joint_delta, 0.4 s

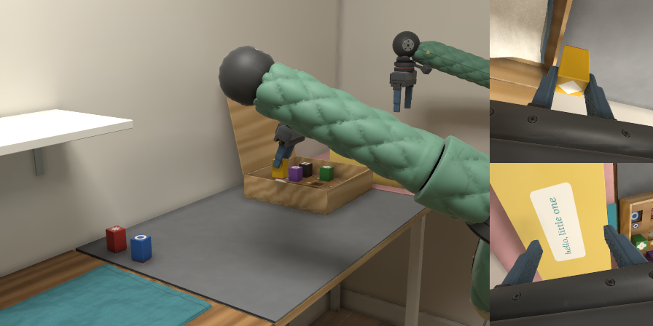R joints 126 81 -102 109 -77 110 -149, 606 -568 263, 0 0 -100, 0 100 0, 84. L joints 117 19 -109 102 -90 73 -93, 780 -82 146, 37 3 -93, -7 100 0, 35. Torso joints 462. Base. Camera -121 1277 564, 59 -77 -25, -80 -60 -1

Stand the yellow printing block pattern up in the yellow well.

R501499501500501501501500 L484403518421512501501492 T498 B500500500
